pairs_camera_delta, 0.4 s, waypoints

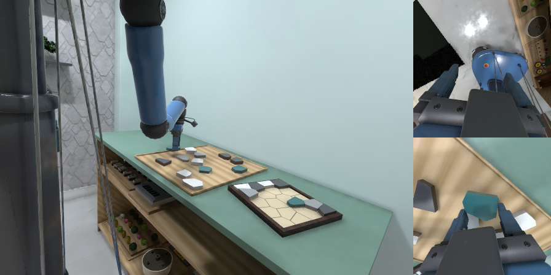R -159 47 1109, -10 97 23, 0 -23 97, 63. L -675 45 880, -11 97 23, 99 9 8, 94. Base. Camera 1133, 11 -97 -23

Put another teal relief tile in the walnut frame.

R: position x=+122 y=+37 z=-106 rotation rx=-1.0 ry=+9.2 rz=+2.1 grip=-10 | L: position x=+0 y=+0 z=+0 | base forward=+0 left=+0 turn_left=+0.0
